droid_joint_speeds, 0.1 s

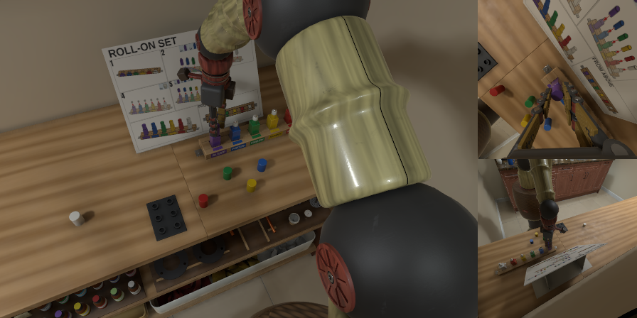R joints -36 31 29 74 1 46 118, 562 392 102, -1 0 -100, 99 13 -1, 25. Torso joints 302. Base. Camera 11 172 796, 55 14 -82, 33 -94 6

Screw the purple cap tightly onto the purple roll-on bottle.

[-0.01, -0.04, 0.02, 0.03, -0.01, -0.04, -0.72, 0.75, 0.000, 0.000, 0.000, 0.00]
